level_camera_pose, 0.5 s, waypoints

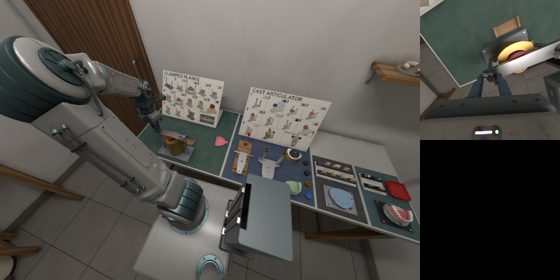R -280 545 481, -1 100 0, 78 1 -62, 31. Base. Head -74 54. Camera 734, 0 80 59, 100 0 0
R430636370499600500578501438031 B500500500 E500500

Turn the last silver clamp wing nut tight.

R430636370499600500539500408030
